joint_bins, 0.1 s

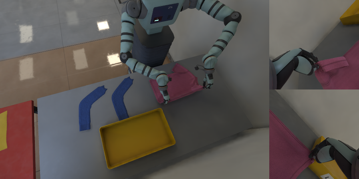R joints 51 32 -49 78 38 -69 75, 624 -145 103, 17 0 -99, 99 0 17, 0, tips 12 46 99, 17 35 101, 3 48 106. L joints 88 48 -102 87 54 -52 103, 623 166 165, 17 0 -99, -99 0 -17, 0, tips 14 -38 102, 23 -47 104, 4 -46 104. Torso joints 314. Base. Camera 813 -488 998, -36 16 -92, 31 95 4

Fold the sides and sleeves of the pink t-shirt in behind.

129 125 127 119 122 138 126 0 128 128 128 128 128 128 128 128 128 125 123 129 120 123 131 127 0 128 128 128 128 128 128 128 128 128 128 128 128 128
